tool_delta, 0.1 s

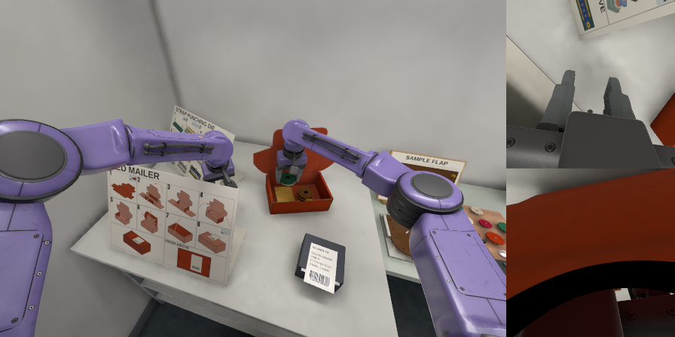R 131 523 520, 0 100 5, 100 0 8, 63. L -120 504 469, -10 96 25, 93 0 38, 35. Base. Head -2 42. Camera 634, 0 67 74, 100 0 0

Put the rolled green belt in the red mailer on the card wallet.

R496500542500500500485 L500500500 B500500500
